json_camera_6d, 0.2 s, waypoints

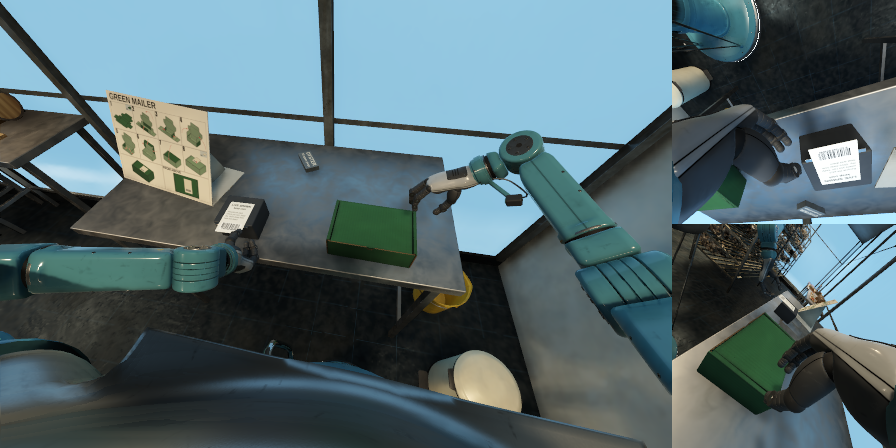R 240 -42 595, -14 57 81, -97 -24 0, 41, tips 15 18 124, 21 75 126, 4 75 125. L -247 40 596, -15 -59 79, -30 -74 -61, 29, tips 15 -25 124, 21 -69 126, 4 -69 125. Base. Head 11 53. Camera 596, 0 -60 -80
{"right": {"position": [0.240, -0.042, 0.595], "rotation": [-0.192, 0.783, -0.591, -0.971, -0.237, 0.002], "gripper": 0.041, "thumb": [0.015, 0.018, 0.124], "index": [0.021, 0.075, 0.126], "middle": [0.004, 0.075, 0.125]}, "left": {"position": [-0.247, 0.040, 0.596], "rotation": [-0.943, 0.326, 0.065, -0.296, -0.738, -0.606], "gripper": 0.029, "thumb": [0.015, -0.025, 0.124], "index": [0.021, -0.069, 0.126], "middle": [0.004, -0.069, 0.125]}, "base": [0.000, 0.000, 0.000], "head": [0.191, 0.927]}

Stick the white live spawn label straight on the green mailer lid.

{"right": {"position": [0.240, -0.042, 0.595], "rotation": [-0.192, 0.783, -0.591, -0.972, -0.237, 0.003], "gripper": 0.041, "thumb": [0.015, 0.018, 0.125], "index": [0.021, 0.075, 0.126], "middle": [0.004, 0.074, 0.125]}, "left": {"position": [-0.297, 0.056, 0.591], "rotation": [-0.997, 0.007, 0.082, -0.062, -0.725, -0.686], "gripper": 0.029, "thumb": [0.015, -0.024, 0.124], "index": [0.021, -0.069, 0.125], "middle": [0.004, -0.069, 0.125]}, "base": [0.000, 0.000, 0.000], "head": [0.190, 0.927]}
